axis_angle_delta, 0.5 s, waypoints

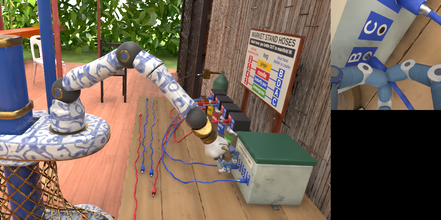R 727 -209 76, 62 1 -78, -78 -1 -62, 3, tips 0 -7 128, 9 4 134, -10 4 134. Base. Camera 405 -1018 606, 7 93 -36, 100 -4 7

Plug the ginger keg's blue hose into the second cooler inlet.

position: 1.8 0.0 0.0; rotation: -0.25 -0.89 -0.38 0.1; gripper: 0.0; thumb: 0.0 0.2 0.0; index: -1.4 -0.6 -1.1; middle: 1.4 -0.6 -1.0
base: 0.0 0.0 0.0
